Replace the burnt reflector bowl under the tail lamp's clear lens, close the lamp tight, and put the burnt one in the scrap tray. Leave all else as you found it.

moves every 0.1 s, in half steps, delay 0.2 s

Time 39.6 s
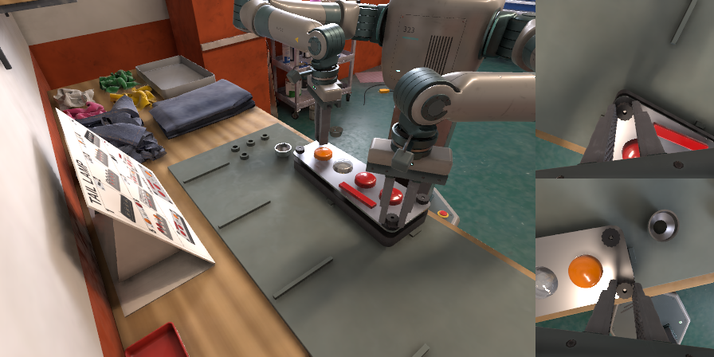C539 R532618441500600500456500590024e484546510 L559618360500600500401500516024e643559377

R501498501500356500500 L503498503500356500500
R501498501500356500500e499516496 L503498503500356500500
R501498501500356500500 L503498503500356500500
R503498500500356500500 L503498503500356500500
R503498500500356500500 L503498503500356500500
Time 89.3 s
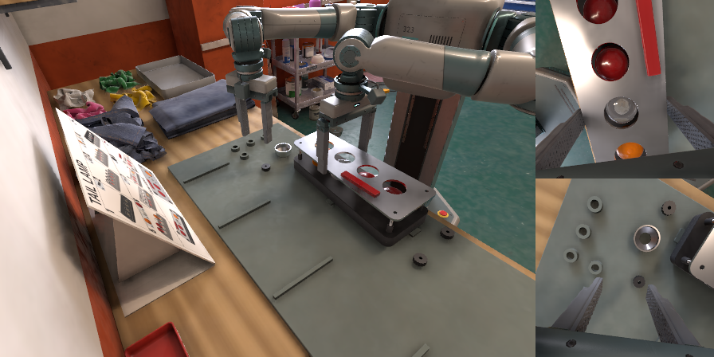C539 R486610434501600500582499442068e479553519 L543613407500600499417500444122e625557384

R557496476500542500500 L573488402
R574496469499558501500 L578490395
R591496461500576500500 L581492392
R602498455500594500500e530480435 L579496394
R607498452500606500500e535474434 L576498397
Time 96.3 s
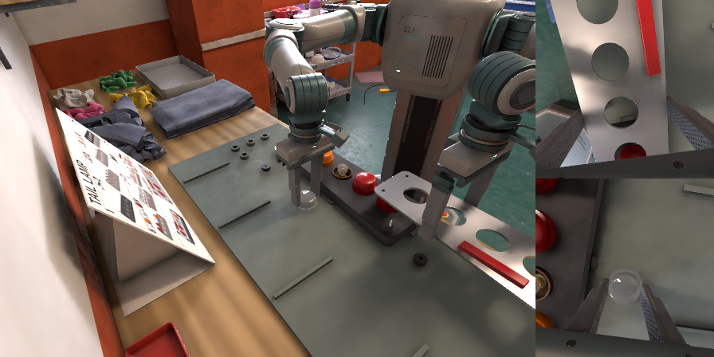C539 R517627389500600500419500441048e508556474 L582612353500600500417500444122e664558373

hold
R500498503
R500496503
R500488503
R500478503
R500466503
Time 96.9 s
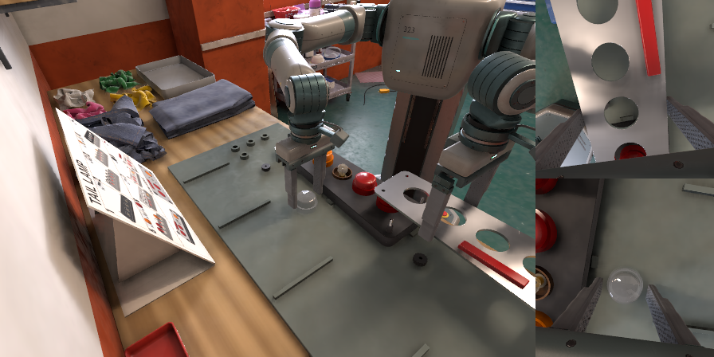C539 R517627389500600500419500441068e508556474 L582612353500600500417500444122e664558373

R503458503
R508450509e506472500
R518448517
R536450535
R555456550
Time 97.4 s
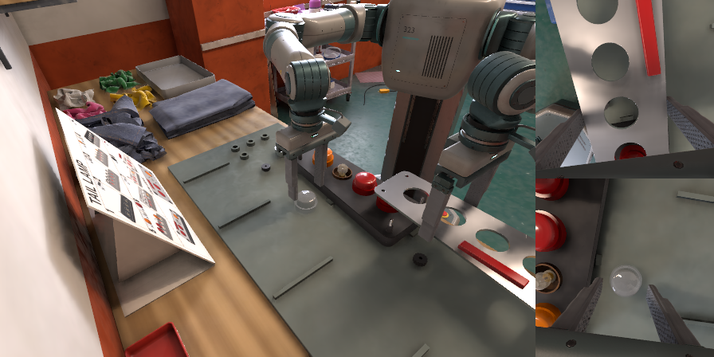C539 R518618390500600500419500441068e508551475 L582612353500600500417500444122e664559373

R576466564
R585476571e476476533
R587490573e479484527
R580502568e485490519
R564514556e488500514
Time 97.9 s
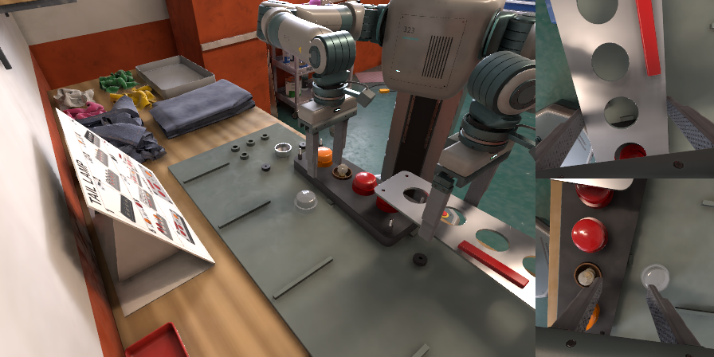C539 R533612402499600499419499441068e503545482 L582611353500600500417500444122e664558373

R547524541
R528536526
R513544515
R504542507
R501534504
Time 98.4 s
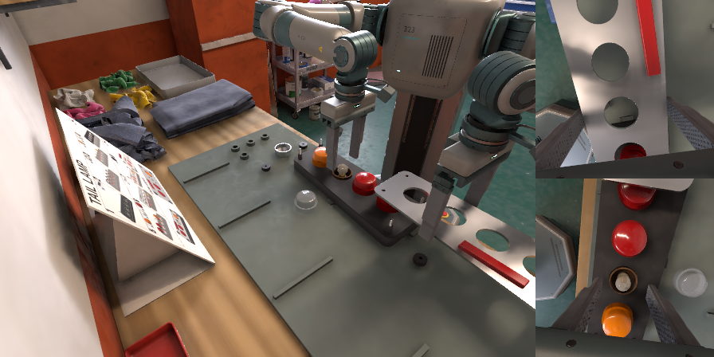C539 R542617410500600500419500441068e500546484 L582612353500600500417500444122e664558373

R500522503
R500510503
hold
hold
hold
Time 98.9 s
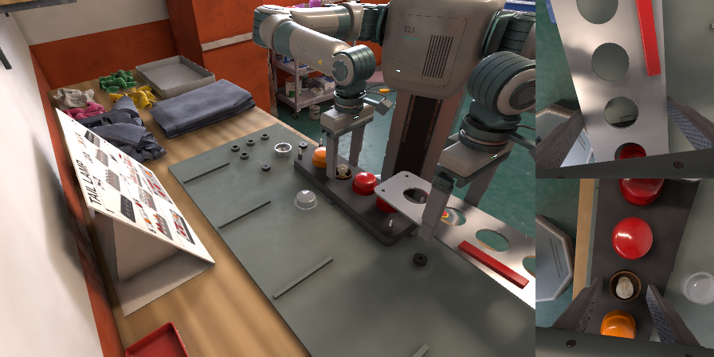C539 R542622410500600500419500441068e500549484 L582612353500600500417500444122e664558373

R500498503500500500460
R500498503500500500460
R500498503500500500474
hold
hold
hold
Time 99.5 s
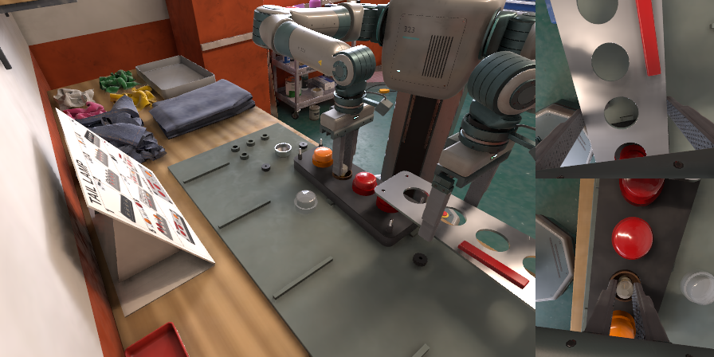C539 R542622410500600500419500441024e500549483 L582612353500600500417500444122e664558373

R500496503
R500490503
R500482503
R500472503
R501462504
R501452504
R496444504
R487440509e499468511
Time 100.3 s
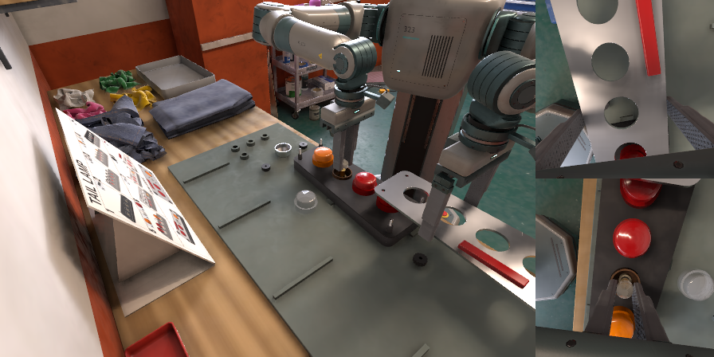C539 R542617410500600500419500441024e500546484 L582611353500600500417500444122e664558373

R466442519
R443448532
R420458548
R401468557 L500496503
R389478562e450498579
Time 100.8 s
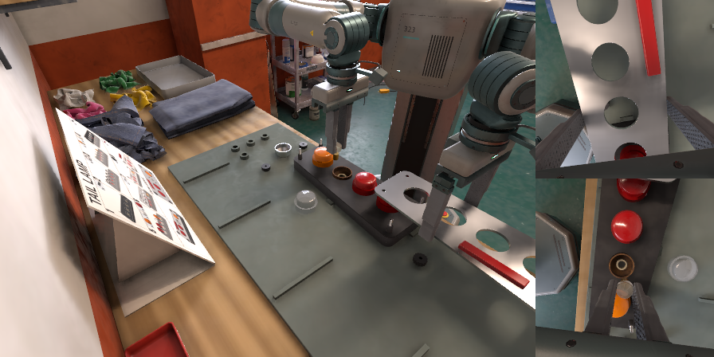C539 R534606414500600500419500441024e496540491 L582612353500600500417500444122e664558373

R383486564e452504581
R382494566e455508581
R382500566e457514581
R382506566e462516580
R383510567
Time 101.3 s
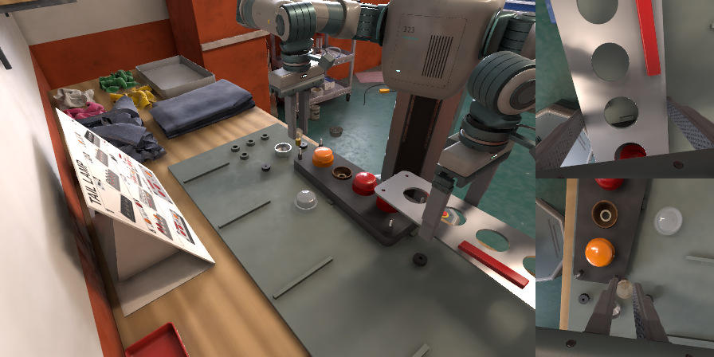C539 R509603427501600500419500441024e485541509 L582611353500600500417500444122e664558373

R386516565
R392520562
R401522554
R414524548e485518546
R434520538
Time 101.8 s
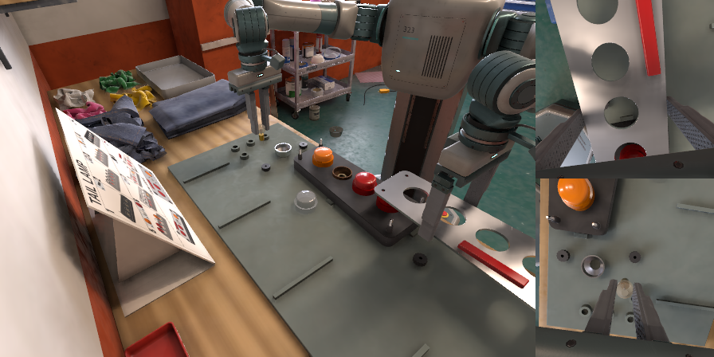C539 R485607439501600500419501441024e478546524 L582611353500600500417500444122e664559373

R453516529
R472508517
R485504511
R494500505
hold
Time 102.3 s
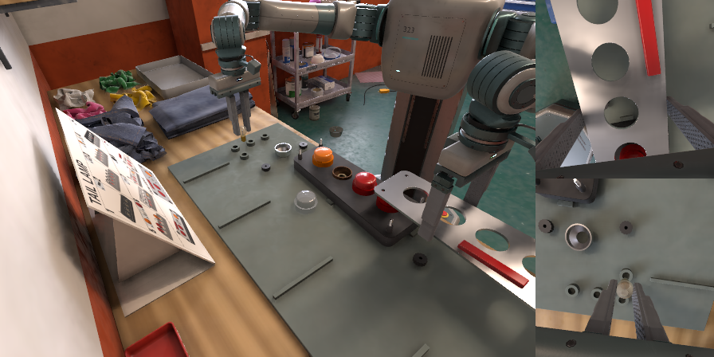C539 R474610445500600500419501441024e477548530 L582611353500600500417500444122e664559373

hold
R501498501
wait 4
R503498500
hold
hold
hold
R501512501
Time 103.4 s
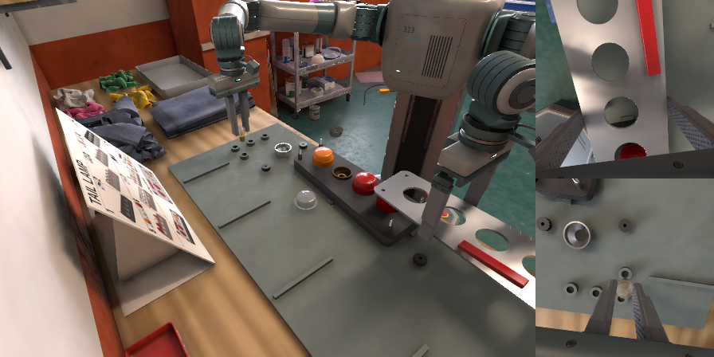C539 R474611445500600500419500441024e477548530 L582611353500600500417500444122e664559373

R501528501
R500546503
R500554503
R500548503
R503538503
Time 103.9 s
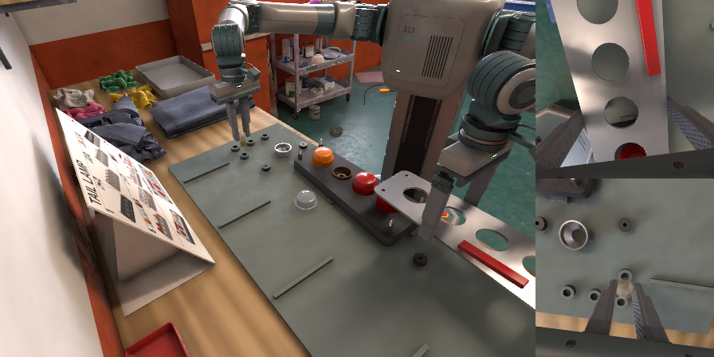C539 R474617445500600500419500441024e476551530 L582611353500600500417500444122e664559373

R503524500
R503516500
R501512501
R501510501
R501510501
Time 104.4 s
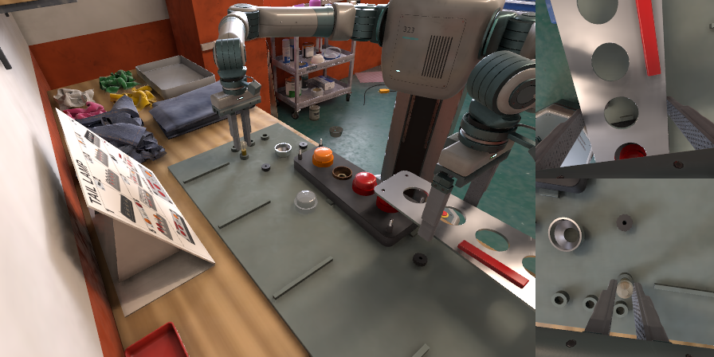C539 R474623445500600500419500441024e476555530 L582611353500600500417500444122e664559373

R501508501
R501506501
hold
hold
hold
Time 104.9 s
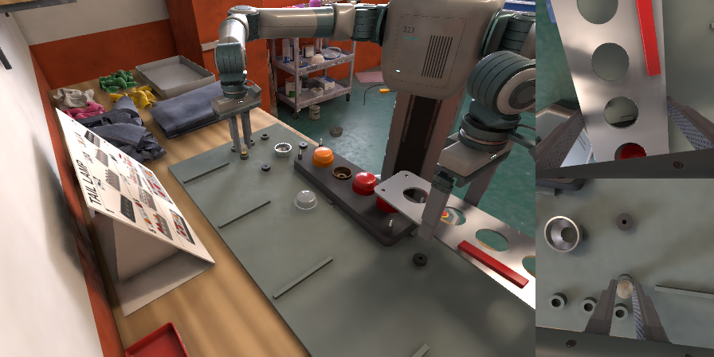C539 R474625445500600500419500441024e475556530 L582611353500600500417500444122e664559373

R503498503499500501540
R503498503499500501540
R501498501500500500529
hold
R501496501
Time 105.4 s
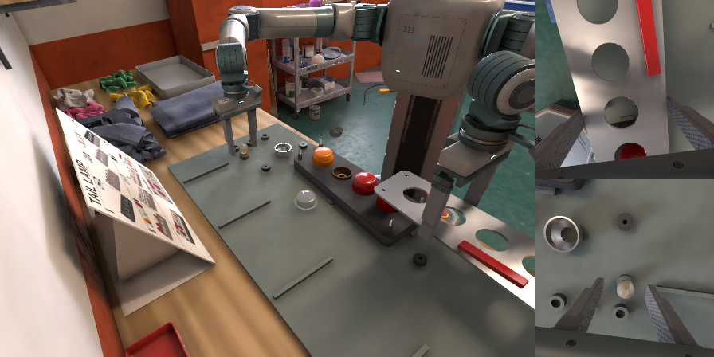C539 R474626445500600500419500441068e475556530 L582611353500600500417500444122e664559373

R501488501
R501474501e503484497
R501460501
R504450502
R513450496
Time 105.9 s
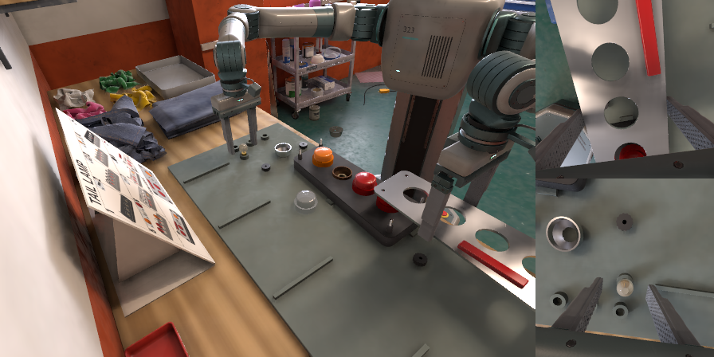C539 R474622445500600500419500441068e476554530 L582611353500600500417500444122e664558373

R528450489
R548456476
R568462465
R589468455e519478446
R602474449e523476436
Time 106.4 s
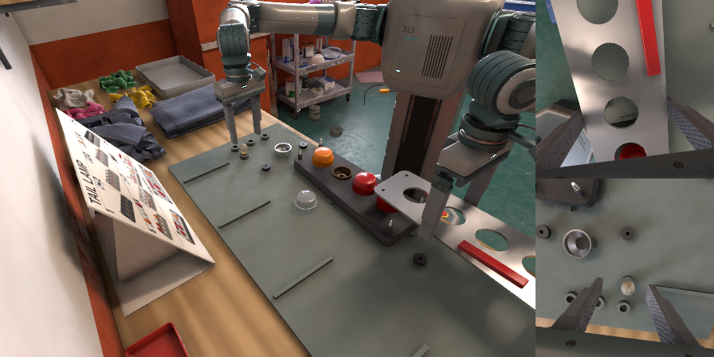C539 R481613441500600500419500441068e477549526 L582611353500600500417500444122e664558373

R609480445
R612484442
R615488442
R614492444
R614496444e540492419
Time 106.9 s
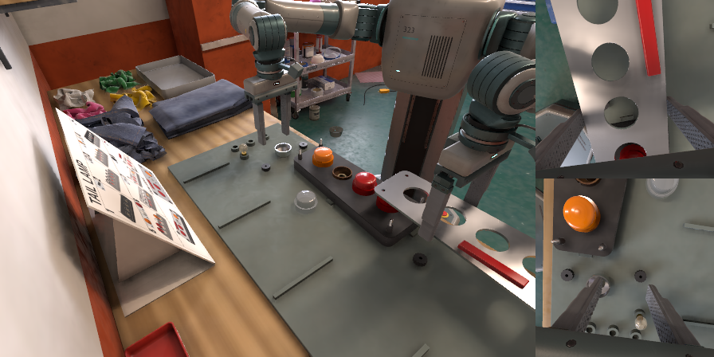C539 R503609430500600501419500441068e483545512 L582611353500600500417500444122e664559373

R612498442e544490420
R612502442e550494415
R611508444e553502415
R602512449e551506422
R590516457e546506435
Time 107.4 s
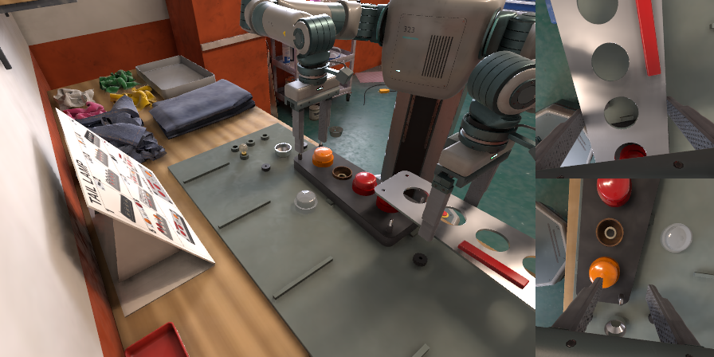C539 R527609417500600501419500441068e493543495 L582612353500600500417500444122e664558373

R571520466
R552528477
R529544487
R513558496
R503560500
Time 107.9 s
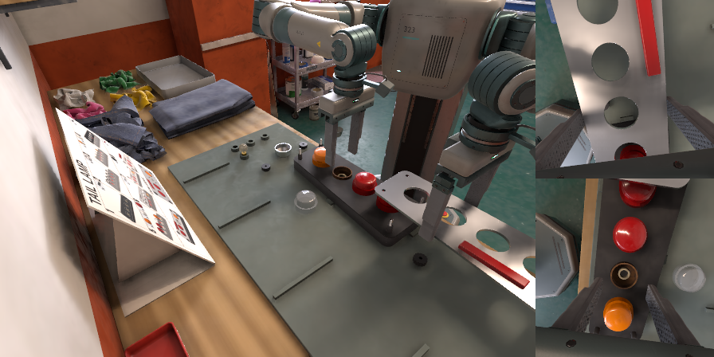C539 R542615410500600501419500441068e501545484 L582611353500600500417500444122e664558373

R501548501
R501530501
R500514503
hold
hold
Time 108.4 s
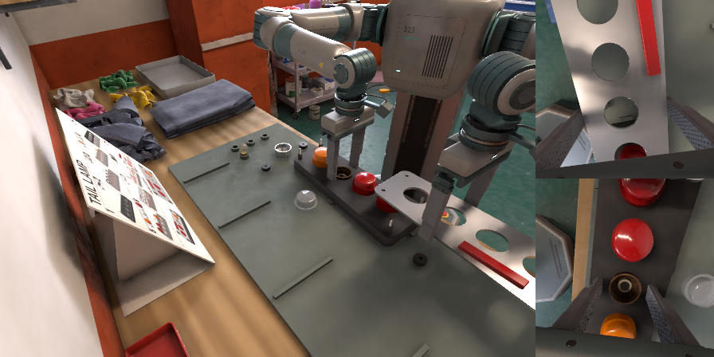C539 R543624409500600501419500441068e500551483 L582612353500600500417500444122e664558373

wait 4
R498498504
hold
hold
hold
R500498503500500500478
hold
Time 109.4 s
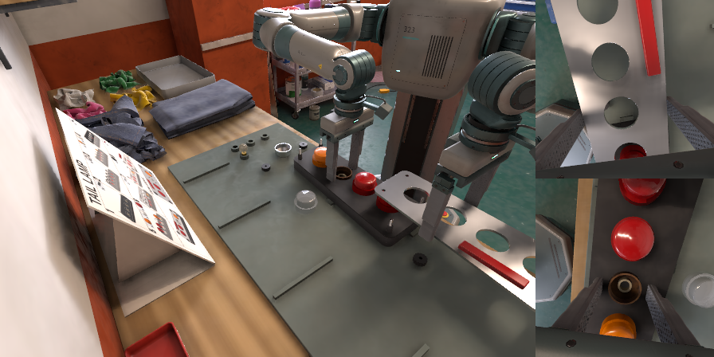C539 R542625410500600500419500441068e500551483 L582612353500600500417500444122e664558373

hold
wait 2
R501492504
R501486504
R500480503
R500476503
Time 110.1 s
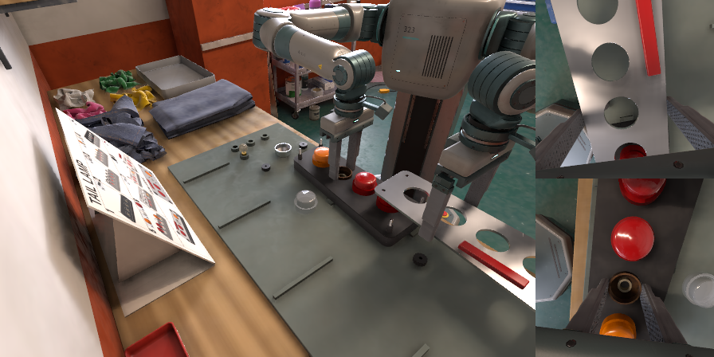C539 R542624410500600501419500441050e500550483 L582612353500600500417500444122e664558373

R500466503
R497456503
R484456501e500476508
R467462500
R444474497
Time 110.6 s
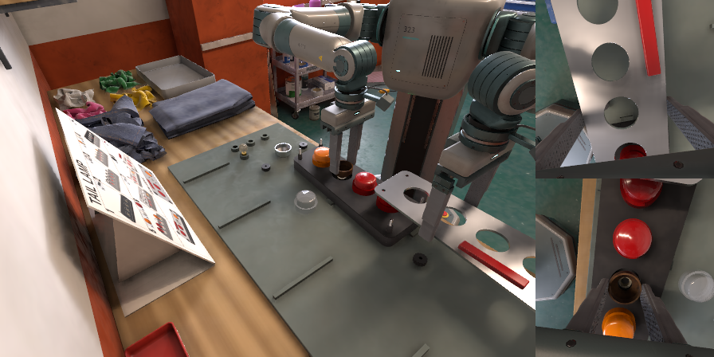C539 R542618410500600500419500441050e500547484 L582612353500600500417500444122e664558373

R424482496
R404490492
R393496491499500501500
R386504492
R387510491e488516511
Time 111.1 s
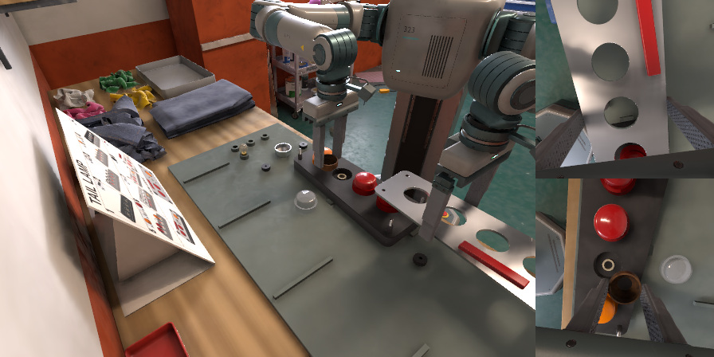C539 R528613408500600501419501441050e497546488 L582612353500600500417500444122e664558373

R397520493e493516504
R411526494e494524503
R434532495e497528497
R455536498e499530493
R476544500e499532496
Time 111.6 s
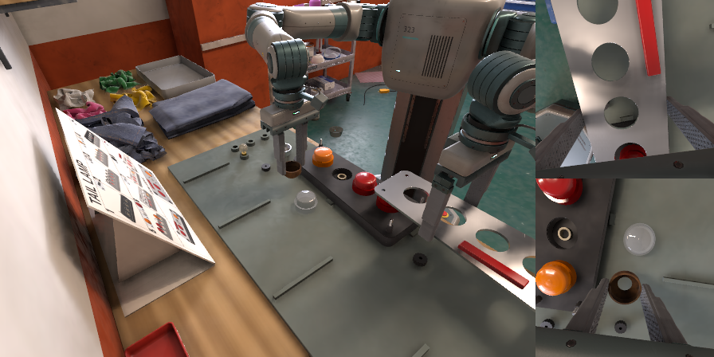C539 R506617405500600501419501441050e494550490 L582612353500600500417500444122e664558373

R491548502e499532496
R499538501e502524493
R501524501
R501512501
hold
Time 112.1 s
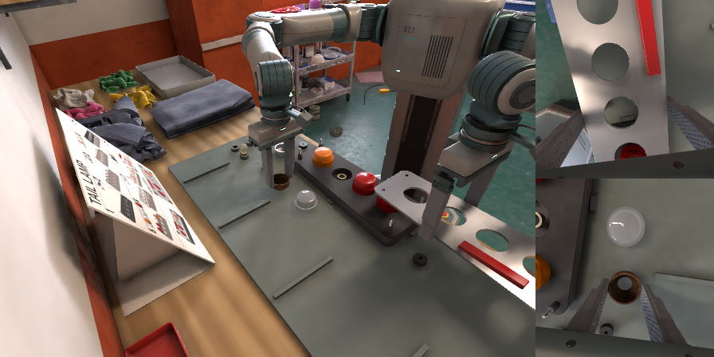C539 R502626405500600500419500441050e494555490 L582612353500600500417500444122e664559373

hold
R500500503
hold
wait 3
R501498504500500500518
hold
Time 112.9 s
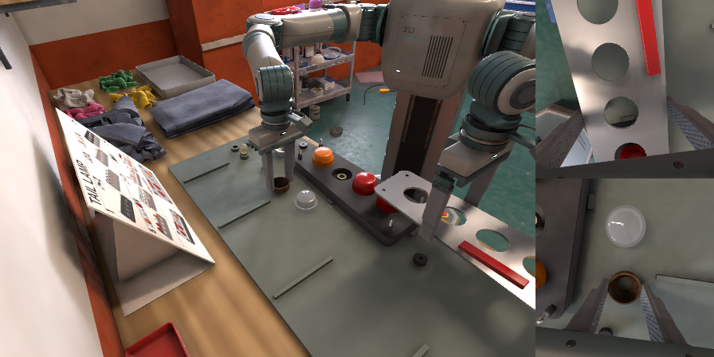C539 R502628405500600500419500441050e494556490 L582611353500600500417500444122e664558373

hold
R501498501
R501488501
R501474501
R500456506
R501444513
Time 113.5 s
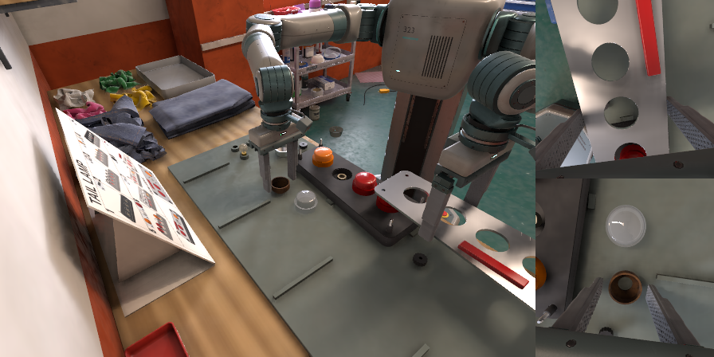C539 R502627405500600500419500441068e494555490 L582612353500600500417500444122e664559373

R503438530
R504434553
R506438581e465462569
R508450608
R510466625
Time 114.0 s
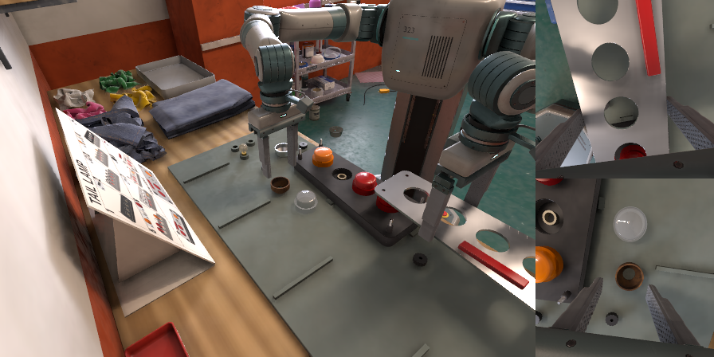C539 R502615410499600500419500441068e490548497 L582612353500600500417500444122e664558373

R510486634
R510504628
R509522618e464512597
R509536594e473518575
R506546567e482522551
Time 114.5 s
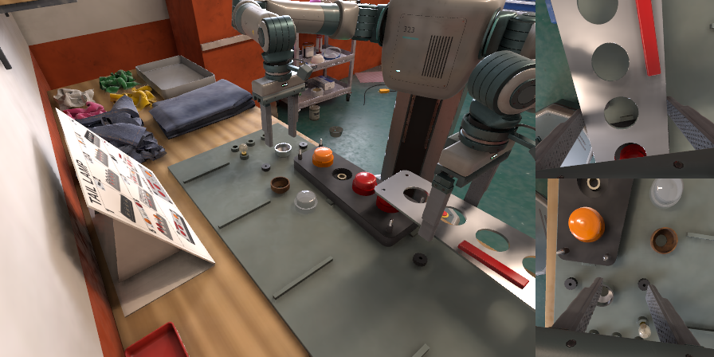C539 R503611436499600499419499441068e480546520 L582611353500600500417500444122e664558373

R505544539
R503532519
R504518507
R503508503
R501504501
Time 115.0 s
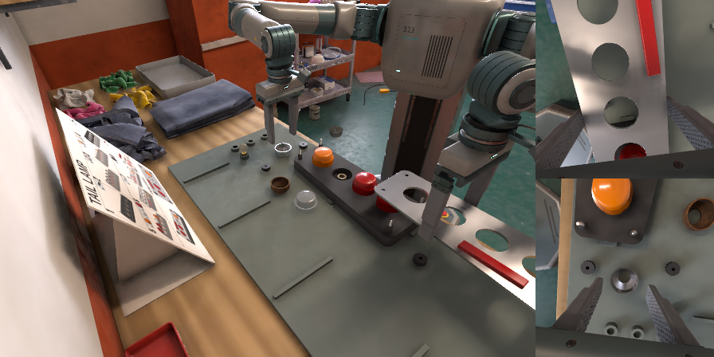C539 R504619447500600500419500441068e477550527 L582612353500600500417500444122e664559373

hold
hold
hold
hold
hold
hold
